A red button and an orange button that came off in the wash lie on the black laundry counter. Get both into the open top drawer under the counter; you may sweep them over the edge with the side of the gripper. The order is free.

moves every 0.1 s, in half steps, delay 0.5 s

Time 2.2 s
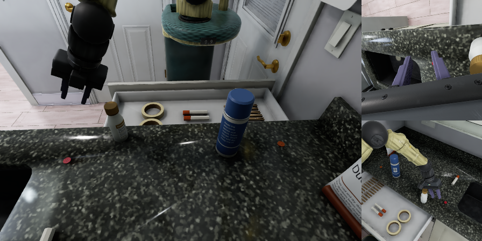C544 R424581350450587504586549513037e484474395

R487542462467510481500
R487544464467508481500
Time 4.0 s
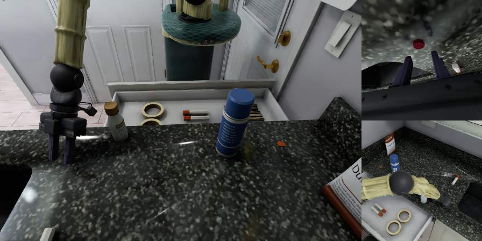C544 R415612322483580443596500471037e445507404

R501512502
R500506500
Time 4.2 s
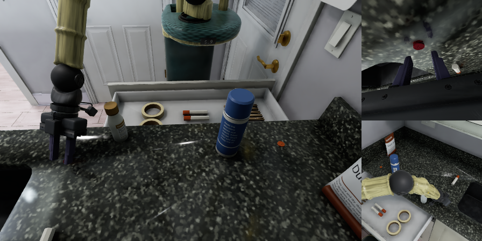C544 R415613323483580443596500471037e445507404

hold
R500500500500500500462
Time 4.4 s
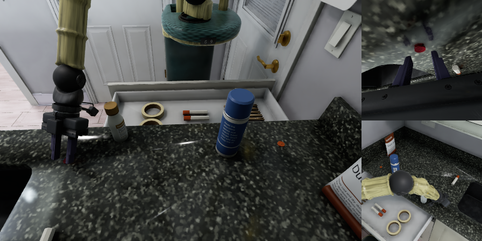C544 R415615323483580443596500471037e445507404

hold
hold
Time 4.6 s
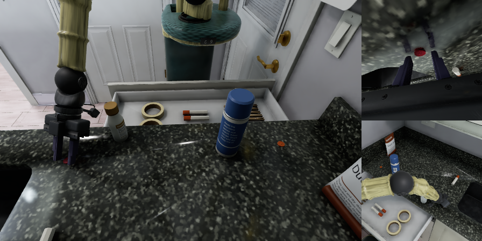C544 R416616323483580443596500471037e445508403

hold
hold
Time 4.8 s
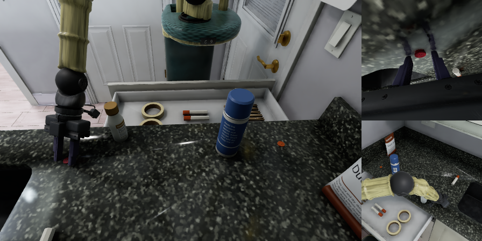C544 R416616324483580443596500471037e445509403

hold
R495480512
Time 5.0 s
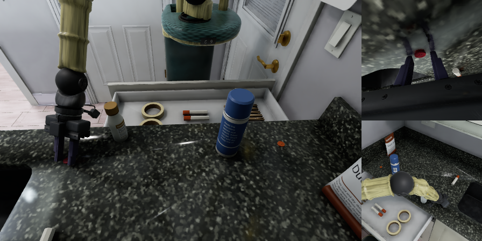C544 R416616323483580443596500471023e445509403

R492460527502500499500
R494438544506500499500
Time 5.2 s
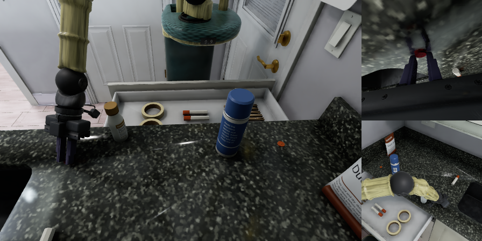C544 R416616324483580443596500471019e445509403

R501430561508500498500
R513434575508500498500
R526448583508500498500
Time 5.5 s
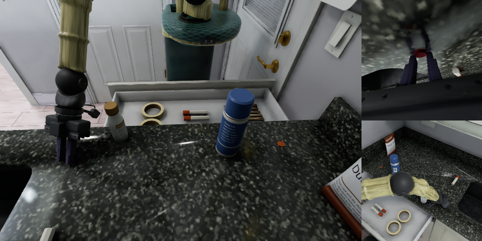C544 R416616324483580443596500471019e445509403

R542470588510500497500
R556492588509500495500
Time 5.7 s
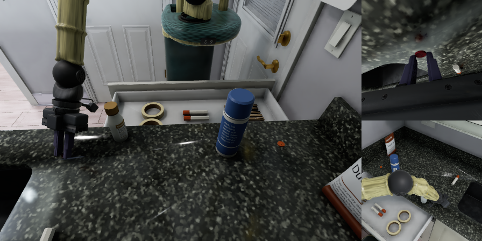C544 R414609329483581444596500470019e444501408

R565512583509500495500
R570524576510500497500
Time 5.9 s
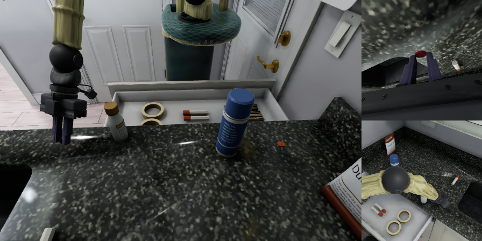C544 R415603334483582446595500470019e444496411

R578534565510500497500e546484462
R583540558508500498500e547496452
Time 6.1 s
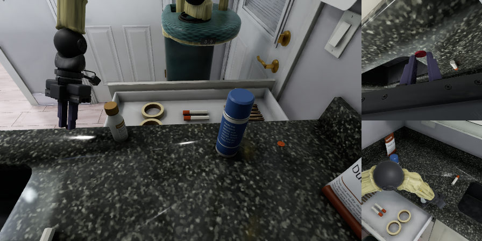C544 R420597346484585449595500470019e448483417

R585546550508500498500e545508444
R586548543510500497500e542520442
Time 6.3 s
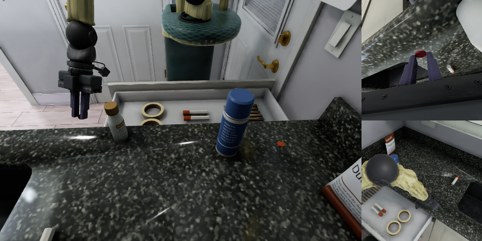C544 R425598353485586451595500470019e449480418

R588552533509500495500e543530436
R590556525509500495500
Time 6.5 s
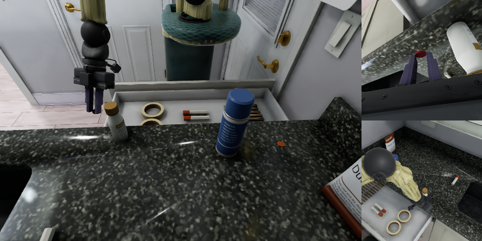C544 R435602363486588455595500470019e455476414

R590558516508500498500
R590560511508500498500
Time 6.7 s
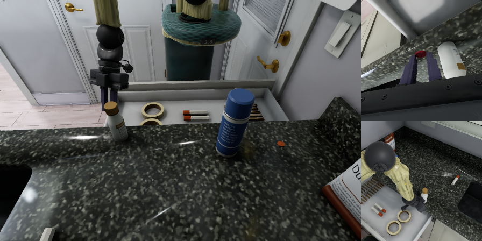C544 R442605367486589456595500470019e458476412

R589562509508500498500
R588562508508500498500
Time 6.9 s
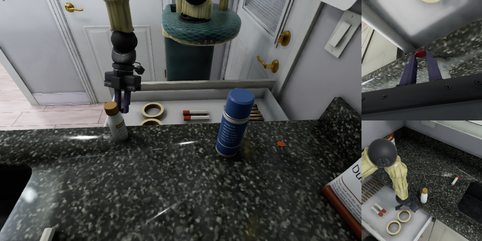C544 R451610372487591460595500470019e463478405

R587564506507500496500
R586566504509500495500
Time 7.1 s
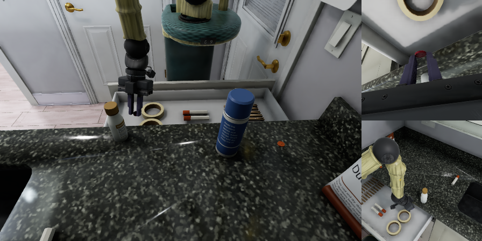C544 R463618374489592463595500470019e471485394

R580568505510500497500
R570566504508500498500
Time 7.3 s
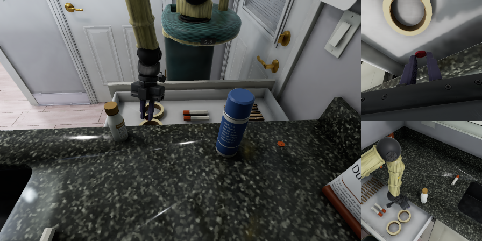C544 R473625375489593466595500470019e477492387

R556558504505500497500
R540548503504500498500
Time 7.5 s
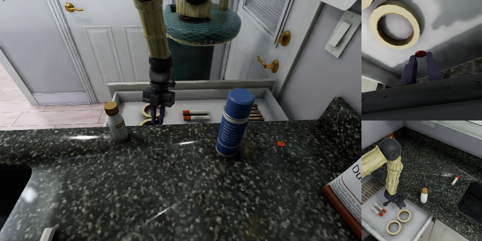C544 R482632376490594469595500470019e484499380

R522534502
R512522501
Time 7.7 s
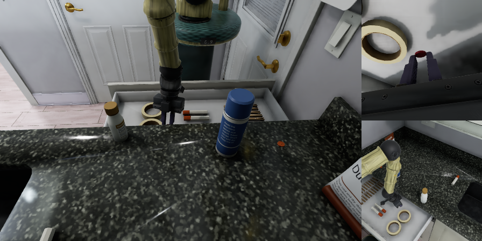C544 R491639377491596472595500470019e491507376

R507516501
R507518501
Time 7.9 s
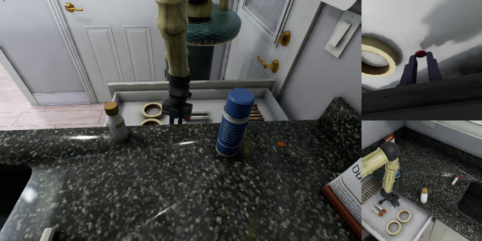C544 R496644377492596474595500470019e494510374

R507516501
hold
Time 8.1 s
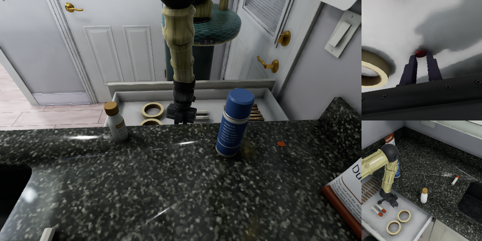C544 R499649377492596475595500470019e499517371

R506514499503498496510
R506514499503498496507
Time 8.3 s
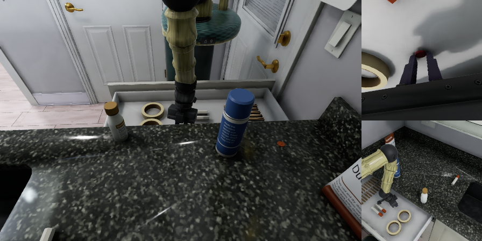C544 R499649377491596474595501469019e500517371

hold
hold
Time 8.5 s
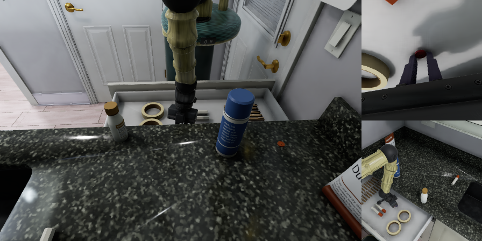C544 R499650378490596474595501469019e500518371

hold
hold
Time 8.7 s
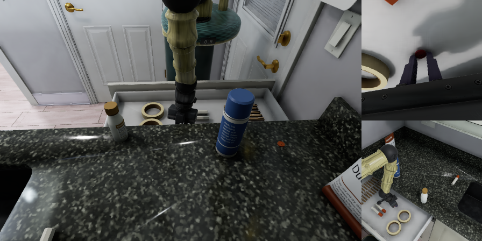C544 R499650378491596474595501469019e500518371

R519488497499496498511
R535462497496492497500
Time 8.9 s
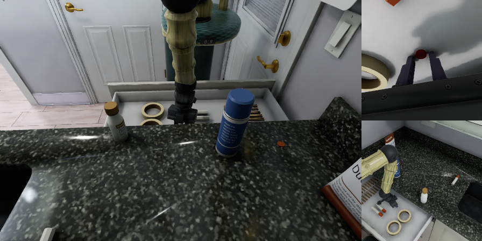C544 R500650378491596475595501470027e500518371

R551432498493488499500
R565418499491482500500
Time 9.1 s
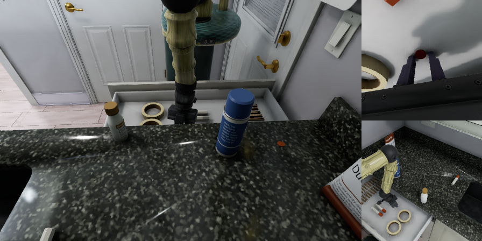C544 R500650378491596475595501470027e499518371

R577416500491480500500
R583418499490480498500
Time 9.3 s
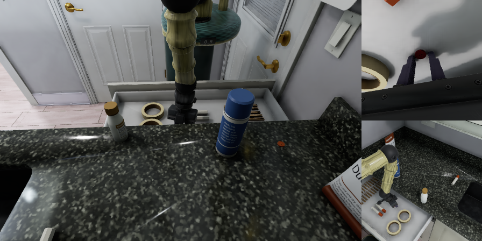C544 R501649377492596475596500471038e500517371

R586422495490480498500
R587426492491480500500
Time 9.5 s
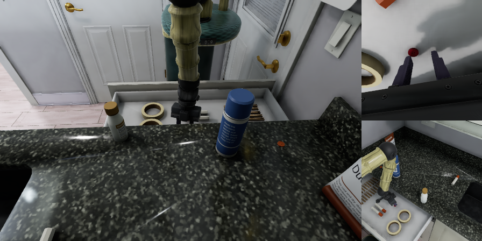C544 R506643377494596472597499475038e504511372

R591432483491480500500
R594440473488478499500
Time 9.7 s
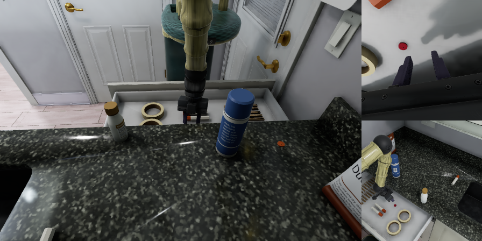C544 R515633377496595468598498482038e512502374

R595450457488478499500
R594458446490480498500
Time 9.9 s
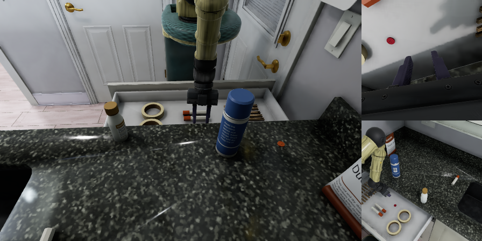C544 R524625376499593465599497490038e519494377

R592470435490480498500
R589482428488480499500
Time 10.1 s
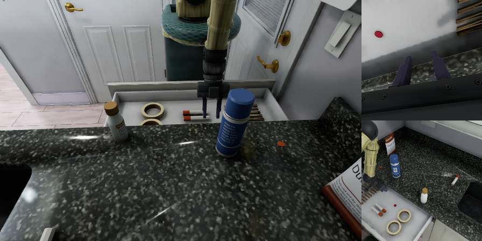C544 R533617375502592461600497498038e528486382

R584492424489480501500
R583498422491478500500
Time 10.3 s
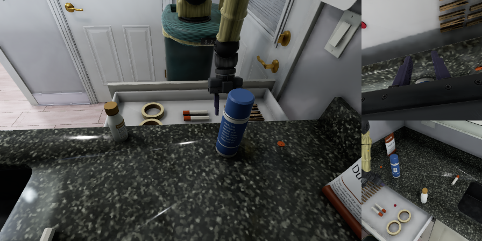C544 R541613372504591458600497504038e532483384

R582508425490480498500
R577516432490482498500
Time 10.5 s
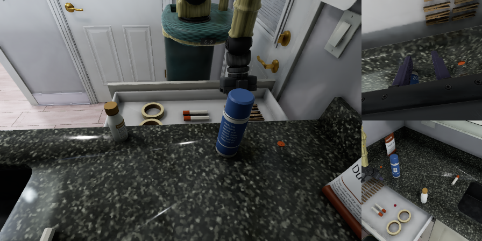C544 R551609366508589456599497512038e538479389

R560522448491486500500
R540522465496490500500
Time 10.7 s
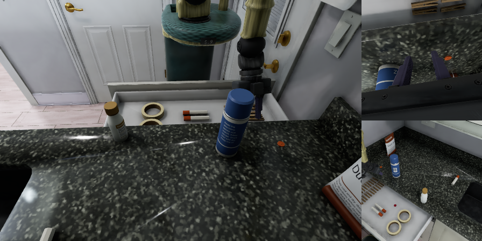C544 R563608355512587452598498521038e546479391

R518514483497496499500
R504504495
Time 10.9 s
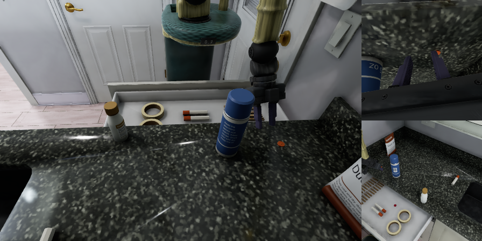C544 R572608347516585450596499529038e549482391

hold
hold
